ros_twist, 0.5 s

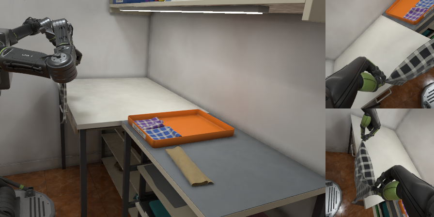R 347 -67 1054, -11 -1 -99, 64 76 -8, 0, tips 14 40 125, 23 57 125, 4 52 127, -10 43 56, -22 42 51. L 348 172 1038, -13 0 -99, -99 7 13, 0, tips 15 -42 125, 25 -51 126, 6 -47 123, -10 -43 56, -22 -42 51. Base. Camera 190 -1460 1318, 42 86 -30, 91 -41 7

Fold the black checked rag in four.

right_twist: {linear: {x: 0.081, y: -0.002, z: -0.173}, angular: {x: -0.01, y: 0.06, z: 0.00}}
right_gripper: {position: 0.000}
right_thumb: {thumb_x: 0.000, thumb_y: 0.000, thumb_z: 0.000}
right_index: {index_x: 0.000, index_y: 0.000, index_z: 0.000}
right_middle: {middle_x: 0.000, middle_y: 0.000, middle_z: 0.000}
right_ring: {ring_x: 0.000, ring_y: 0.000, ring_z: 0.000}
right_little: {little_x: 0.000, little_y: 0.000, little_z: 0.000}
left_twist: {linear: {x: 0.073, y: 0.000, z: -0.165}, angular: {x: 0.00, y: 0.06, z: -0.04}}
left_gripper: {position: 0.000}
left_thumb: {thumb_x: 0.000, thumb_y: 0.000, thumb_z: 0.000}
left_index: {index_x: 0.000, index_y: 0.000, index_z: 0.000}
left_middle: {middle_x: 0.000, middle_y: 0.000, middle_z: 0.000}
left_ring: {ring_x: 0.000, ring_y: 0.000, ring_z: 0.000}
left_little: {little_x: 0.000, little_y: 0.000, little_z: 0.000}
cmd_vel: {linear: {x: 0.000, y: 0.000}, angular: {z: 0.000}}
